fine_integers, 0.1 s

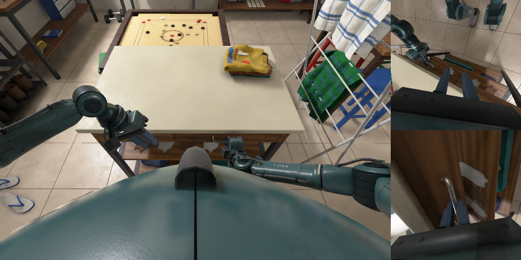R 499 -136 694, 82 11 -56, -57 0 -82, 10. L 389 145 868, -1 -46 -89, 0 89 -46, 28. Base. Head 0 55. Camera 101 0 1352, 57 0 -82, 0 -100 0
49934,-13643,69388,-16587,15552,-7553,976,38914,14535,86839,18,-30457,7458,2790,0,0,0,6,9612

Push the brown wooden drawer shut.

51024,-13638,69675,-16455,15531,-7671,0,38953,14546,86805,20,-30450,7460,2790,-19,-1,-2,-3,9604
